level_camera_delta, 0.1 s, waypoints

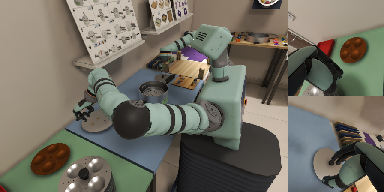R 102 569 1183, 1 100 -1, -11 2 99, 38, tips 13 14 105, 20 65 105, 5 65 105. L -276 468 528, 0 100 0, 94 0 34, 0, tips 18 -37 68, 15 -40 104, 5 -37 63. Base. Camera 685, -3 56 83, 100 5 0

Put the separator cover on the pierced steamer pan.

R507511526501501500501t500500500i500500500m500500501 L500500499t500500500i500499500m500500500 B500499500
